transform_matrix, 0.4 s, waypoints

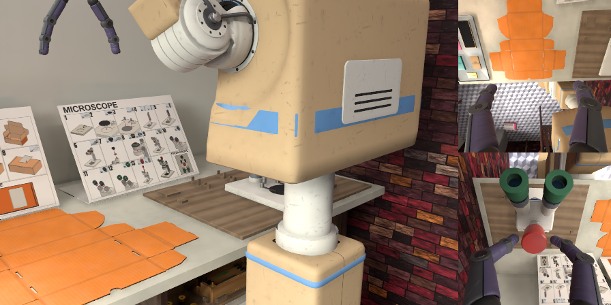R 310 -285 368, 1 0 -100, 4 100 0, 53, tips 0 -35 146, 0 35 147. L 350 291 438, 0 0 -100, 0 -100 0, 126, tips 0 75 146, 0 -74 147. Base. Camera -500 713 452, 70 -68 -24, -70 -72 1
right matrix: -0.999 0.035 0.008 0.310 0.035 0.999 -0.001 -0.285 -0.008 0.000 -1.000 0.368; gripper: 0.053; thumb: 0.000 -0.035 0.146; index: 0.000 0.035 0.147
left matrix: 1.000 0.000 -0.001 0.350 0.000 -1.000 0.001 0.291 -0.001 -0.001 -1.000 0.438; gripper: 0.126; thumb: 0.000 0.075 0.146; index: 0.000 -0.074 0.147
base: 0.000 0.000 0.000

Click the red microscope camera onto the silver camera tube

right matrix: -0.999 0.035 -0.002 0.311 0.035 0.999 -0.001 -0.285 0.002 -0.001 -1.000 0.383; index: 0.000 0.036 0.147
left matrix: 1.000 0.000 0.000 0.350 0.000 -1.000 0.001 0.291 0.000 -0.001 -1.000 0.438
base: 0.000 0.000 0.001
